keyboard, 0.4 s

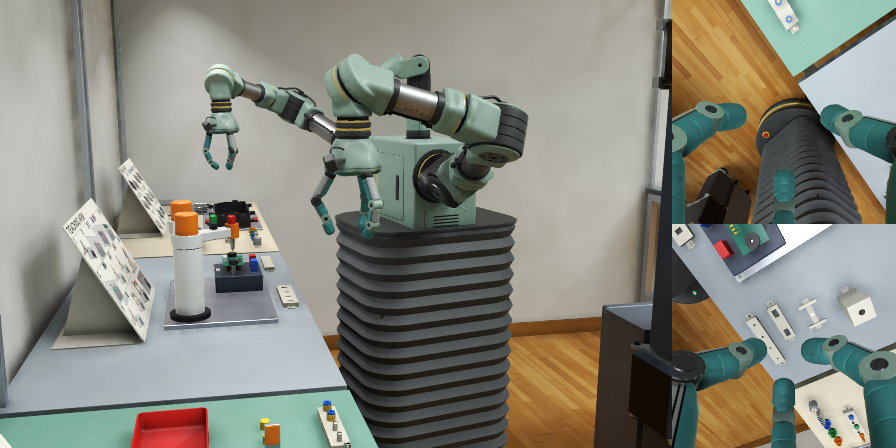R -323 202 2061, 2 100 0, -65 1 76, 30, tips 0 -23 146, 20 12 146, -20 11 146. L 27 223 1188, 0 100 0, -100 0 -10, 62, tips 0 38 146, 34 -19 147, -34 -19 147. Base. Camera 522, 0 18 98, 100 1 0

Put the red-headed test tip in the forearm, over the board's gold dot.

esc
